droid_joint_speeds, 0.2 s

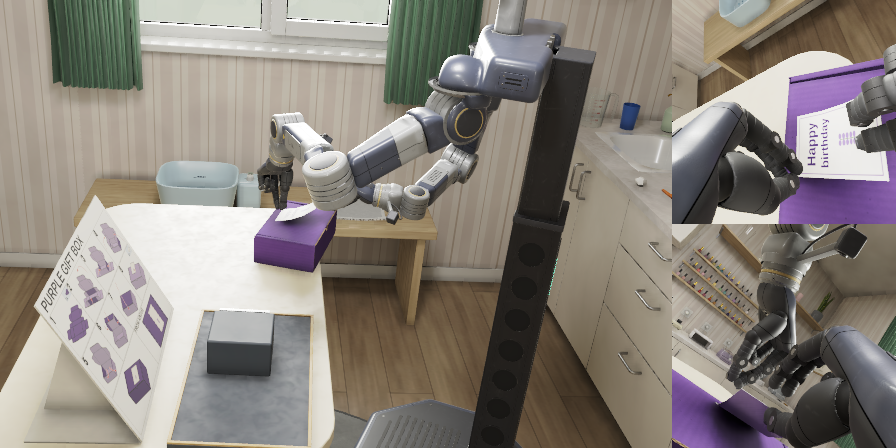R joints 48 18 -129 94 96 69 -84, 402 53 977, 84 15 -52, 50 16 85, 17, tips 15 30 124, 24 61 125, 7 62 125, -10 40 66, -22 39 59. L joints 43 67 -90 90 70 -63 -5, 484 100 962, -11 14 -98, -62 77 17, 0, tips 15 -40 124, 24 -50 125, 6 -49 124, -10 -42 60, -22 -40 55. Torso joints 664. Base. Camera -195 1722 1747, 28 -86 -43, -94 -34 7

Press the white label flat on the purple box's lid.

[0.00, 0.00, 0.00, 0.00, 0.00, 0.00, 0.00, 0.83, 0.000, 0.000, 0.000, 0.000, 0.000, 0.000, 0.000, 0.000, 0.000, 0.000, 0.000, 0.000, 0.000, 0.000, 0.000, -0.37, -0.05, 0.04, -0.13, -0.17, 0.02, 0.27, 1.00, 0.000, 0.000, 0.000, 0.000, 0.000, 0.000, 0.000, 0.000, 0.000, 0.000, 0.000, 0.000, 0.000, 0.000, 0.000, 0.000, 0.000, 0.000, 0.00]
